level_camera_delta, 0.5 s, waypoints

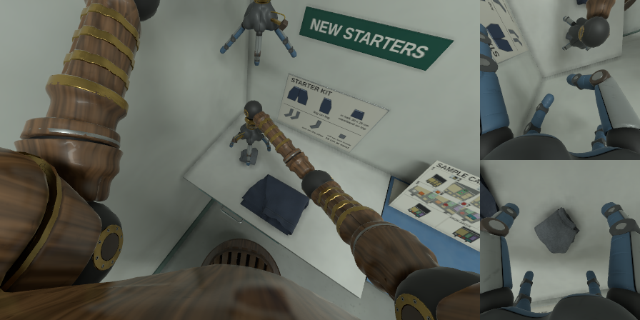R 59 831 600, 0 100 0, 13 0 99, 195, tips 0 -109 179, 111 0 179, 0 109 179, -110 0 179. L 73 396 750, 0 100 0, -11 0 -99, 46, tips 0 32 179, 146 0 157, 0 -33 179, -146 0 158. Base. Head 10 58. Camera 1735, 0 85 52, 100 0 0

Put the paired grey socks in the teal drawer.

R500507499500500500476t500515500i485500500m500486500r516500500 L500500500500501500501t500500500i500500500m500500500r500500500 B500500500 E499500
